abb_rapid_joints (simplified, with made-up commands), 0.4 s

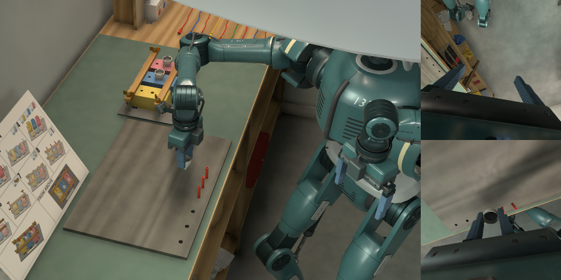R joints 77 49 -71 106 -96 101 116, 449 -216 132, 1 1 -100, -87 -50 -1, 31. L joints -10 129 39 116 -44 93 -136, 323 263 345, 0 0 -100, 0 100 0, 110. Torso joints 400. Base. Camera 1153 849 1336, -44 -60 -66, -82 57 4
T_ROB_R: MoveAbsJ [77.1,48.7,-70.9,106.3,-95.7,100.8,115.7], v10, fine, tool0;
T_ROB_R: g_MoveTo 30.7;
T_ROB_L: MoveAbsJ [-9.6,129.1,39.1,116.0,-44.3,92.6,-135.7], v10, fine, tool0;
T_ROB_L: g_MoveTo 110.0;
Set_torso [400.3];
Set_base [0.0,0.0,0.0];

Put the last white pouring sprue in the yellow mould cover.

T_ROB_R: MoveAbsJ [74.6,67.9,-68.4,111.2,-92.6,98.7,103.3], v300, fine, tool0;
T_ROB_R: g_MoveTo 25.8;
T_ROB_L: MoveAbsJ [-9.5,129.1,39.1,116.1,-44.4,92.5,-135.7], v10, fine, tool0;
Set_base [-0.1,0.0,0.0];
